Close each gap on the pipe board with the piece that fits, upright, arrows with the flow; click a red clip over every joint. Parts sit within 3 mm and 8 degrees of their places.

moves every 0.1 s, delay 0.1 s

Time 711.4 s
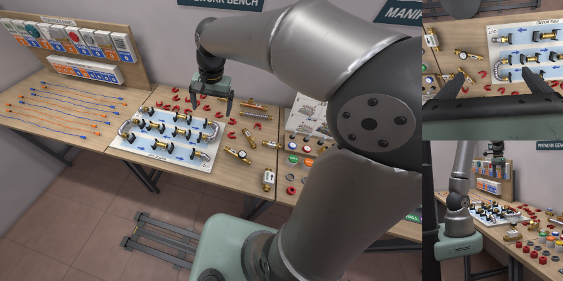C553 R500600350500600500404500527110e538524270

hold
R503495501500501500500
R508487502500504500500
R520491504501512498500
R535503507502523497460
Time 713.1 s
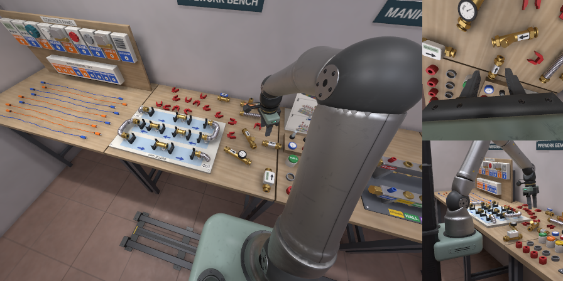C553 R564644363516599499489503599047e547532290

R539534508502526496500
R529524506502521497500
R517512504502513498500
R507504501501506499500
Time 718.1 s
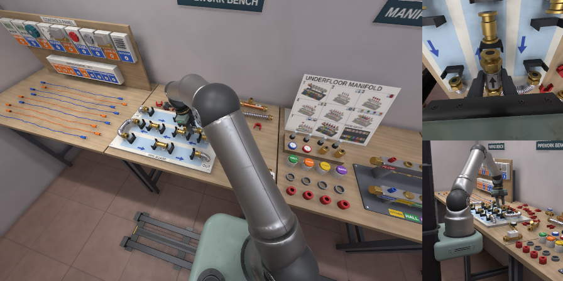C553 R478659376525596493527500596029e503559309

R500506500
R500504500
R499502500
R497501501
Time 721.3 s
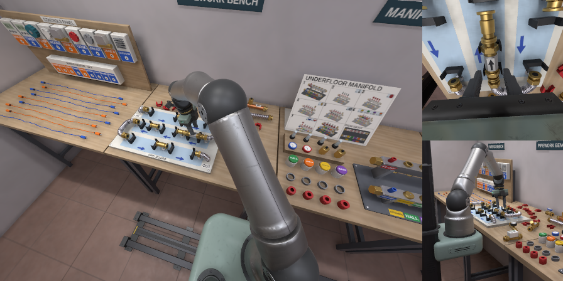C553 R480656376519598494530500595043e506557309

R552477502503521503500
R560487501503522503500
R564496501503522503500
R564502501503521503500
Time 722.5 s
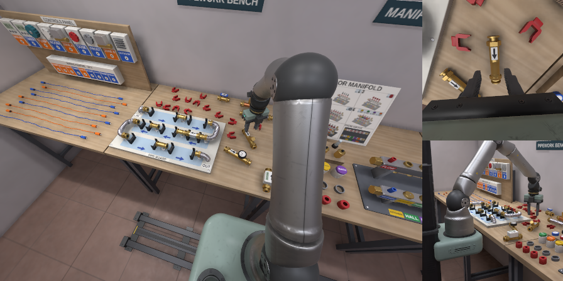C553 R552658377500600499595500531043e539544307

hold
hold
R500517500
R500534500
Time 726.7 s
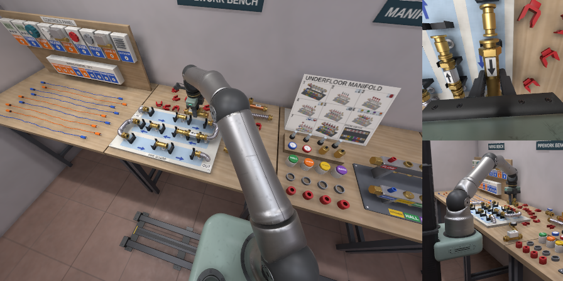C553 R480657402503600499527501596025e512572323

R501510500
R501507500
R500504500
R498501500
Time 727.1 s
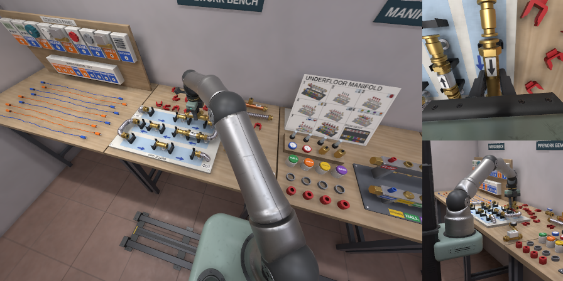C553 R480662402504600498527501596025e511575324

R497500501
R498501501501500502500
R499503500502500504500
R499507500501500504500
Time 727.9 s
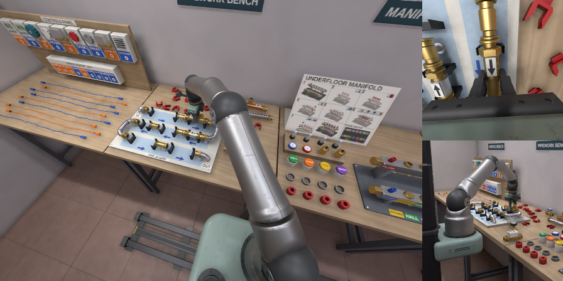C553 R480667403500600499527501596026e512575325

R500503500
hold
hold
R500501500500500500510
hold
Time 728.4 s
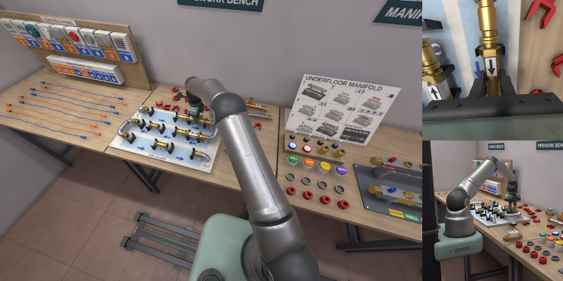C553 R480669403500600500527500596025e512576325

hold
hold
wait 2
R500492500
R500484500
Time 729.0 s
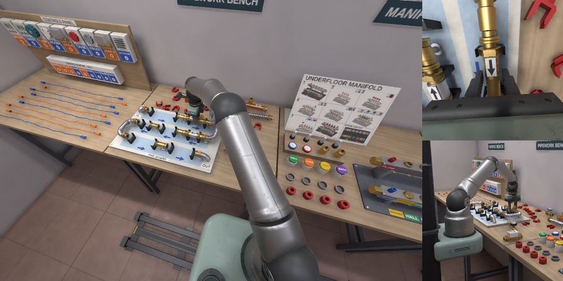C553 R480669403500600499527501596035e512577325

R500477500e505490497
R500474500
R503470501
R507467502500500500508
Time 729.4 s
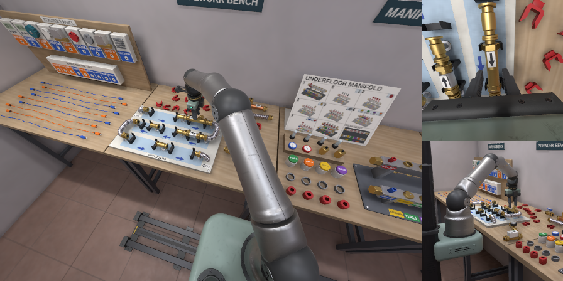C553 R480659403500600500527500596035e513572324

R522468505
R537472509500499500500
R549481512
R556490514
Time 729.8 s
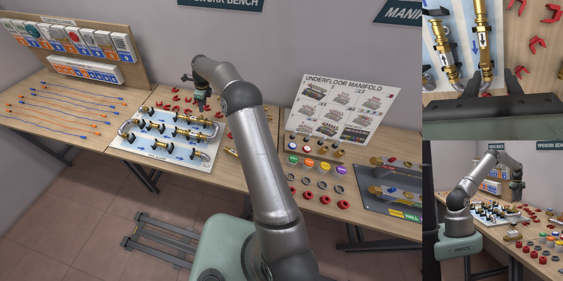C553 R492645406500600500526500597043e518566322

R559499514500499500500
R560503515
R559507515500499500500
R558510515
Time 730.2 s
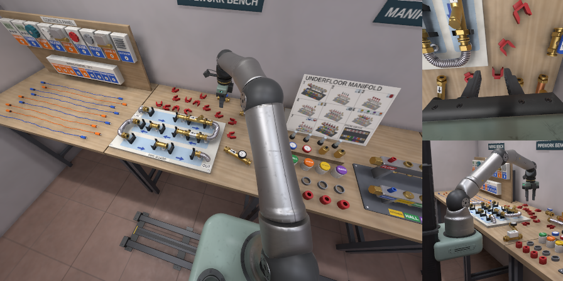C553 R518645412499600500525500597043e531566325

R558513514500499499500
R558515514
R557517514500499500500
R554519513
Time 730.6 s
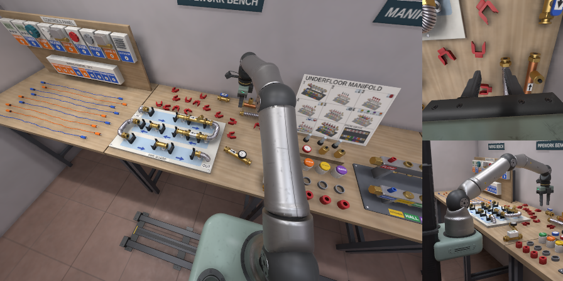C553 R544651419500600500524500597043e543573329

R543518511
R531515508500499500500
R516508504
R505502501
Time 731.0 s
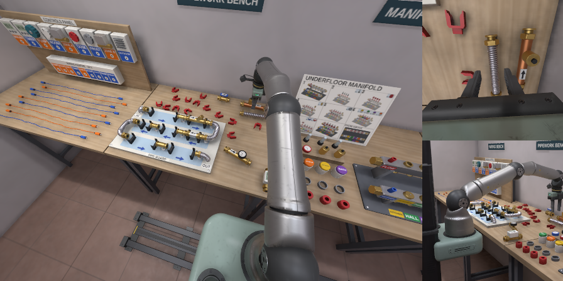C553 R561658423499600499522501597043e552585334

hold
hold
R500517500
R500534500
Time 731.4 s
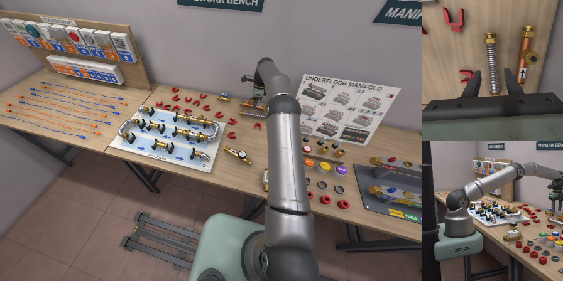C553 R562659423500600500522500598043e553585334

R500539501
R500533500
R499525500
R500518500
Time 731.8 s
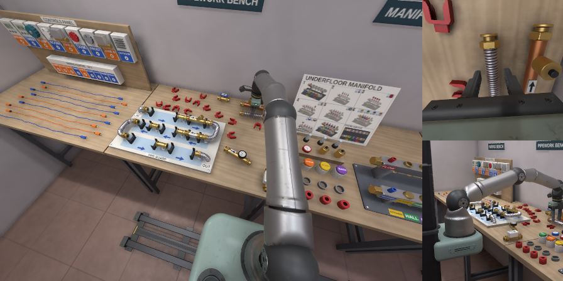C553 R562675423500600499522501598043e553592336

R500509500
hold
hold
R500500500501501500460
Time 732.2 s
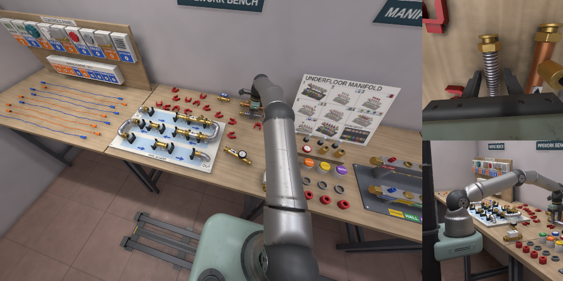C553 R562678423500600500522501598043e553594337

R500500500500501500460
R500500500500500500465
R500500500
hold
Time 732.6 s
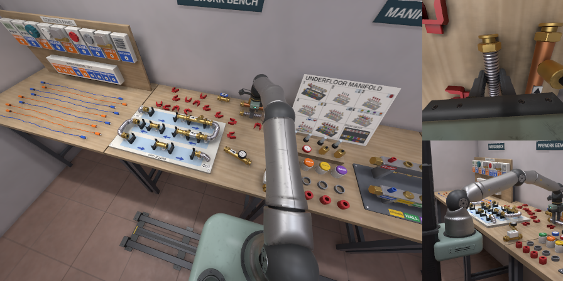C553 R562678423500600500523500597025e553594337

hold
R500490500
R499480500
R494471499
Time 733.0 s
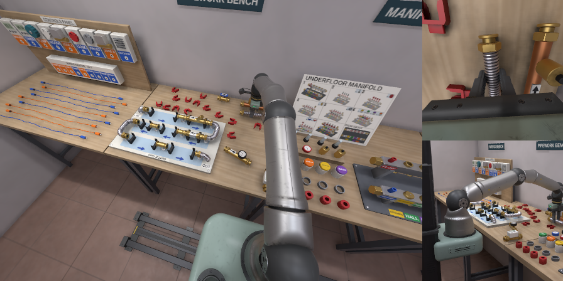C553 R562675423500600500523500597025e553593336

R485466497
R469463494e487471492
R454463491500501499500e480468490
R446468490
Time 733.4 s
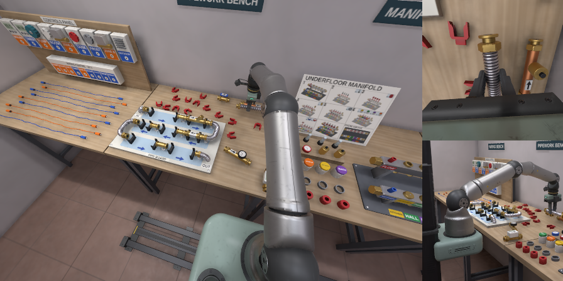C553 R552660421500600500523500597025e550583334

R442473489
R441479488499501500500
R440483488
R439486489
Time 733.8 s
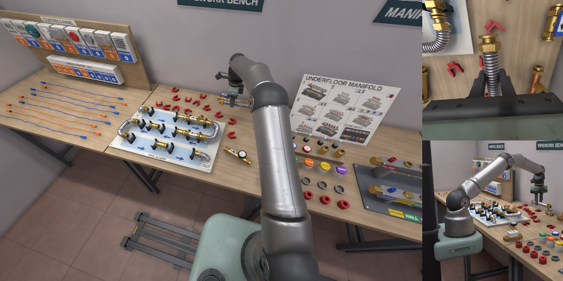C553 R526649416500600500525500597025e537572329

R438489488500501500500
R437492488
R437495488
R438500488500501501500
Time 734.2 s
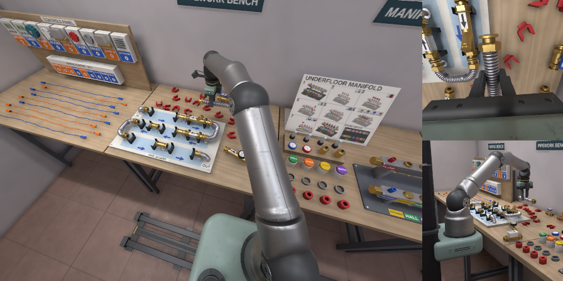C553 R498645411501600500526500597025e524569325

R440504489
R451507491500501500500
R465509493
R482506496
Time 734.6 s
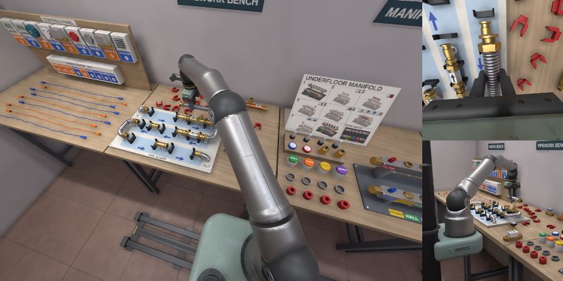C553 R474647406500600500527500596025e511575324

hold
hold
hold
B500501500
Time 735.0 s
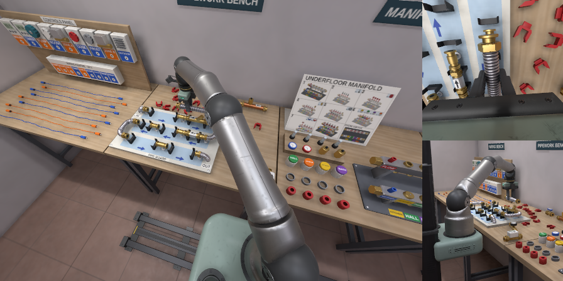C553 R471648405500600500527500596025e508577324

B500508500
B500520500
B500534500
B500546500
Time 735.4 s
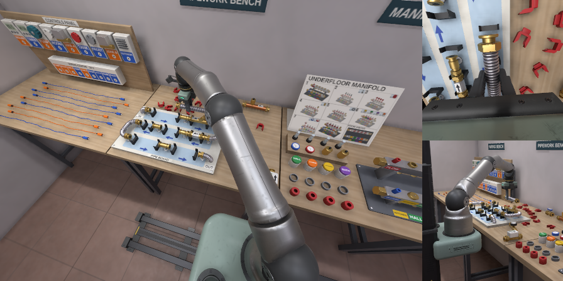C553 R471648405500600500527500596025e510577323

R499500500 B500554500
B501558500
B501559501
B500555501
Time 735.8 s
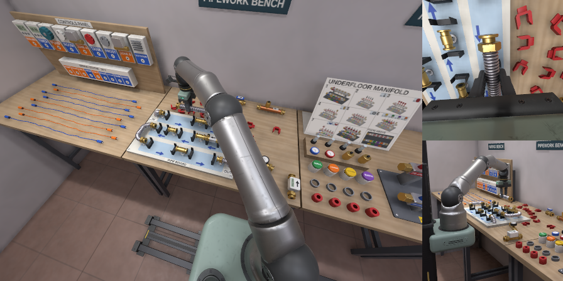C553 R471648405500600500527500596025e512577323

B500547500
B500536500
B500524500
B500510500
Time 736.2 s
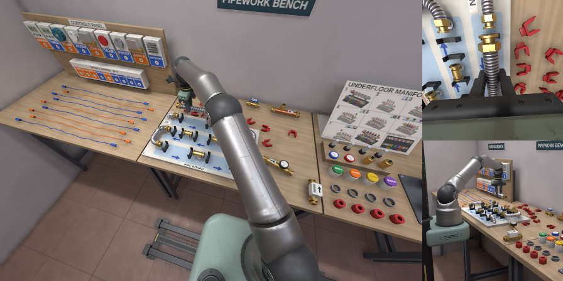C553 R471649405500600500527500596025e510577323

R501499500
hold
hold
hold
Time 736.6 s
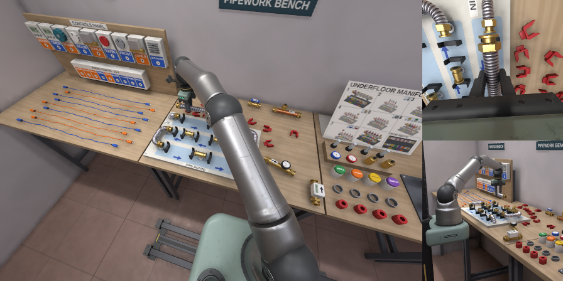C553 R471648405500600500527500596025e508577324

hold
R500505500
R500510500
R500512500
R500510500
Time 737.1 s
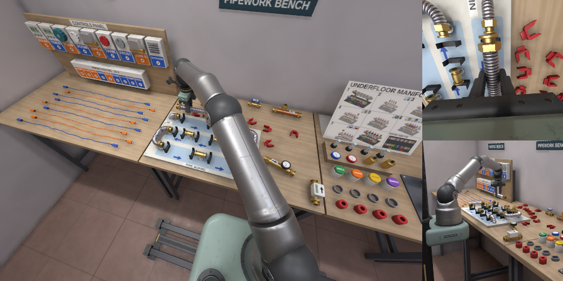C553 R471651405500600500527500596025e508578324

R500507500
R500504500
hold
hold
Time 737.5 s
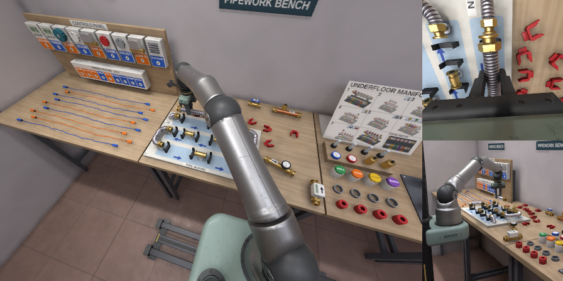C553 R471654405500600500527500596025e508579325

hold
hold
R501508499499500498500
R502516499499500497500
R502516500
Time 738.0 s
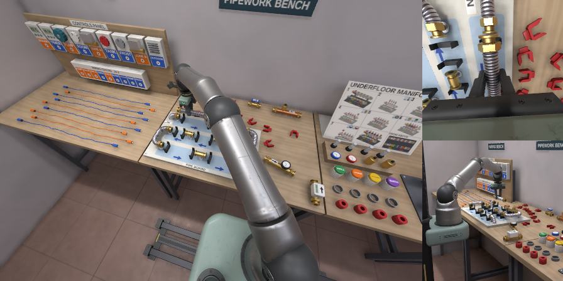C553 R471657405502600499527500596025e508580325

R501510500
R500507500
R500505500
R499502500
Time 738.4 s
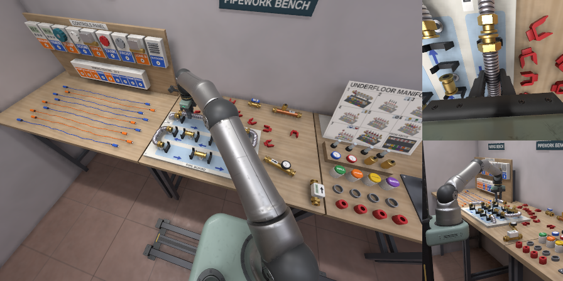C553 R472662405502600499527500596025e507582325

R497501500
R497501500500500501500
R498502500501500503500
R499507500
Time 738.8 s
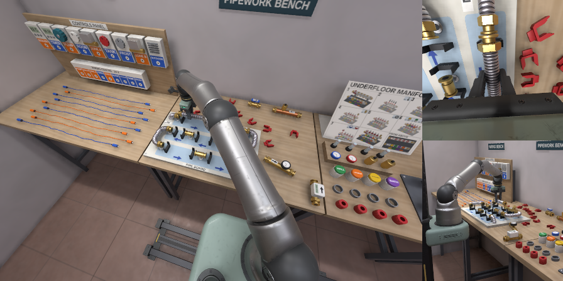C553 R471663405502600499527500596025e507583326

R499512500
R499513500
R499510500
R499507500
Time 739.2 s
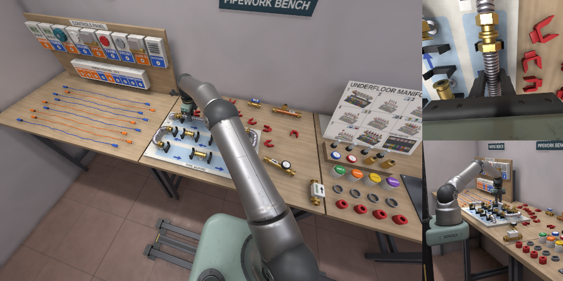C553 R471668405500600500527500596025e507583326

R499504500
hold
hold
R499501500500500500510
hold
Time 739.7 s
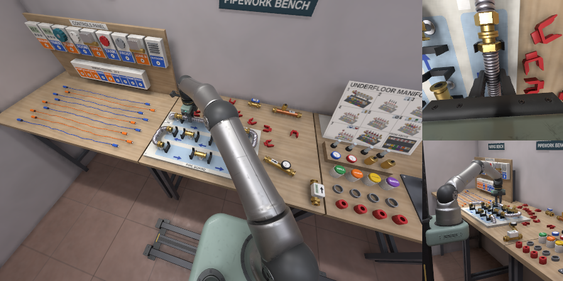C553 R471669405500600500527500596025e507584326

hold
hold
hold
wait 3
R501500500
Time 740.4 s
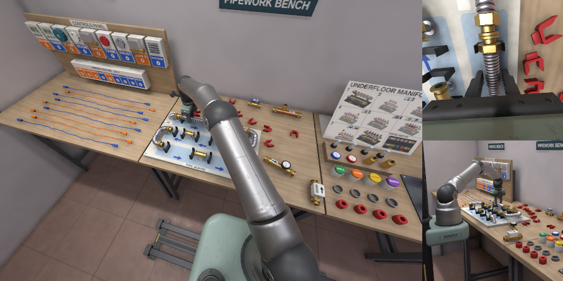C553 R471669405500600500527500596035e507584327

hold
hold
hold
R500491500
R500482500
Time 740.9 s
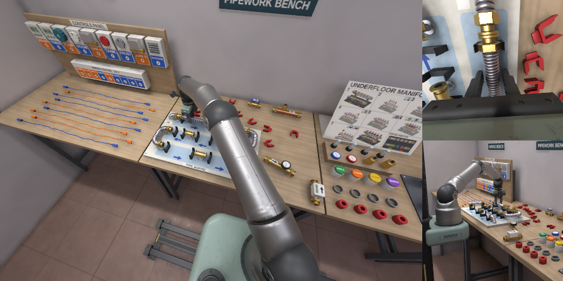C553 R471669405500600500527500596035e507584327

R503473501500499500500
R509467503500497499540
R524467510502489496540
R540471517504480493540
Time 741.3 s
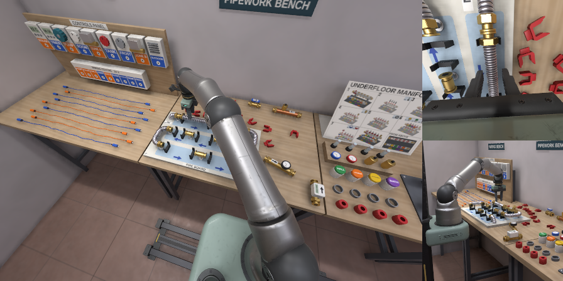C553 R473658406501600500525500597044e509579325

R553480522504475491518
R560488524505473490500
R562495526505474491500
R562498526504476491500
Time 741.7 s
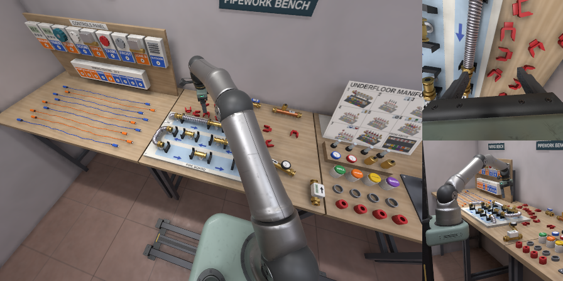C553 R495649415511599509489492599092e516574325

R562502526504478491500
R560504525504478492500
R561506525504478492500
R560509525504479492500
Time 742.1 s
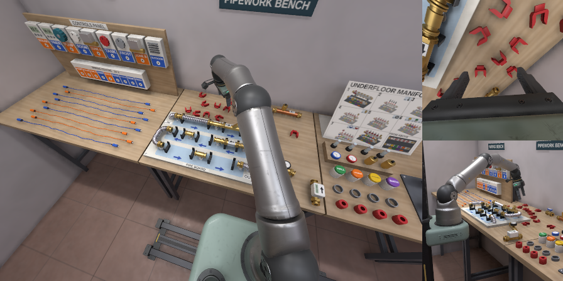C553 R522649427519596521454490588092e528573328

R559511525505478493500
R559512525505477492500
R559514524505476491500
R555516523505475491500
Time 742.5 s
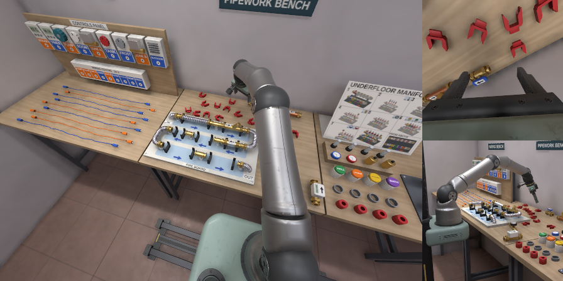C553 R549654438521592534426492567092e542576331

R545515518504477492500
R531512513503481493500
R515506507502489496500
R505502502501497499500
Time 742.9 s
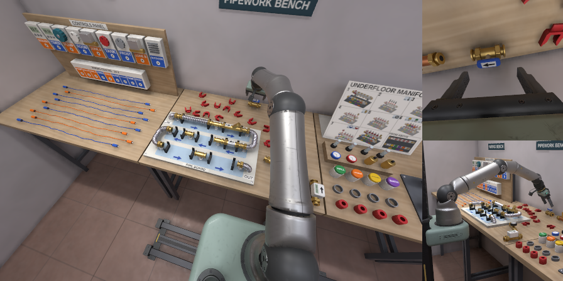C553 R569660446518587546407499537092e555582333

hold
hold
R499514500e503507502
R499528500
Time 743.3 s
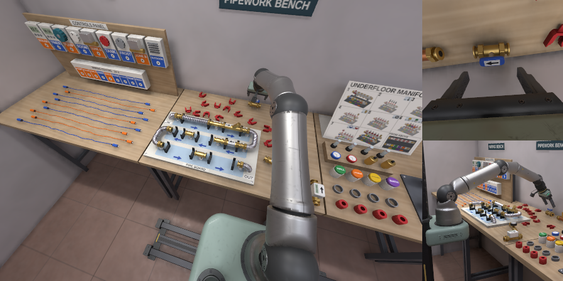C553 R571661447517587547406500535092e556583333

R500532500
R500527499
R500520500
R500514500
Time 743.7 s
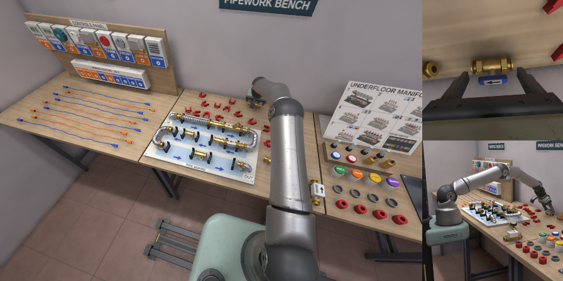C553 R570673447517587547406500535092e557589335

R500507500
hold
hold
R500500500500500500460
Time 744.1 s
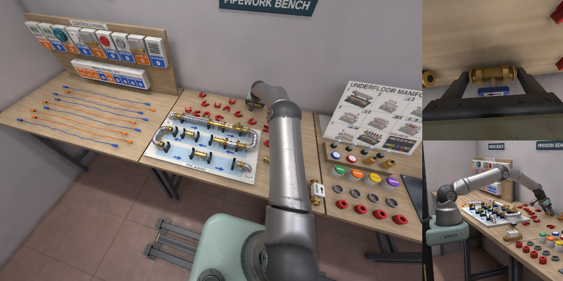C553 R570677447517587547406500535092e557591336

R500500500500500500460
R500500500500500500460
hold
R500500500500500500460
R500500500500500500490
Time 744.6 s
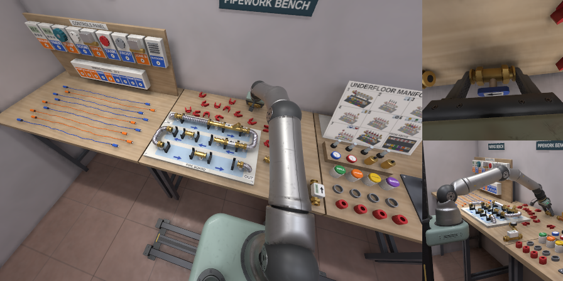C553 R570677447517587547406500535080e557591336

R500500500500500500490
R500500500500500500490
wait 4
R500490499
R502480496
R507471485
R513469473500499500500
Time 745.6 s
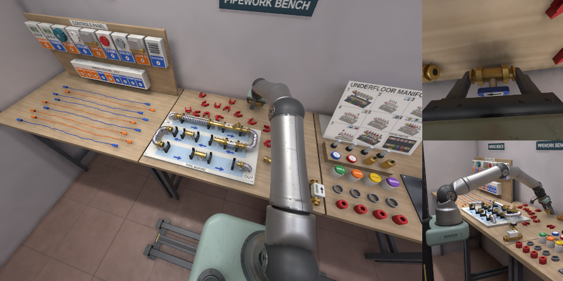C553 R571671445517587547406500535080e557588334

R521474459500498500500
R525484449
R527493445500499500500
R528499444500498500500
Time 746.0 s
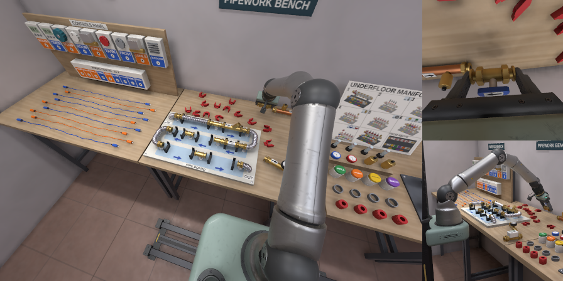C553 R581662426516586548406500533080e562566323

R528504444499498500500
R527507444
R527510445500499500500
R527513446500498500500
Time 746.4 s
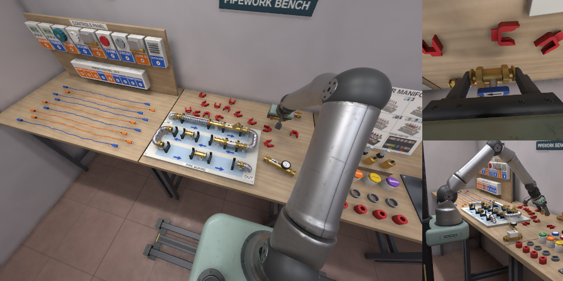C553 R593664401515586548405500530080e570552310

R527516446
R525517449499499500500
R520516459500498500500
R515515470
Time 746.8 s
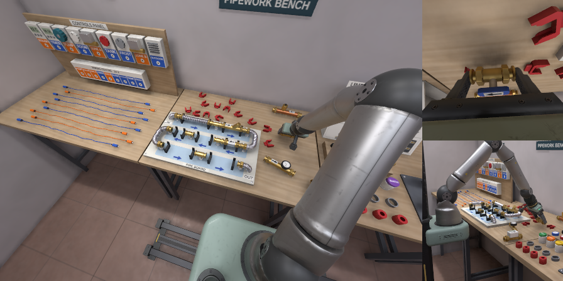C553 R604671378514587548404500528080e578547301

R508512484
R502509495499500500500
R500506500
R500502501
